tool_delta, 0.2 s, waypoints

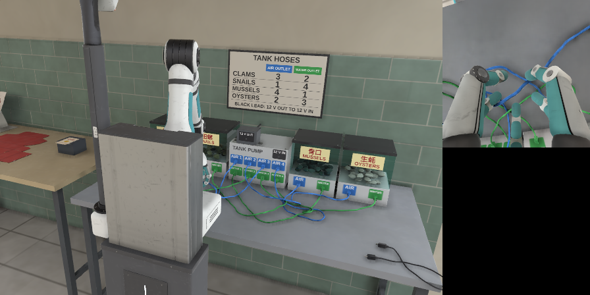R -98 654 1360, 0 100 0, -3 0 100, 59, tips 0 -37 147, 36 -12 147, 22 31 147, -22 31 146, -35 -12 147. Base. Camera 751, 1 34 94, 100 -2 0

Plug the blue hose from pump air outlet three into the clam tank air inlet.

R547503509500500475494t500502499i497501499m498497500r502498499l502501500
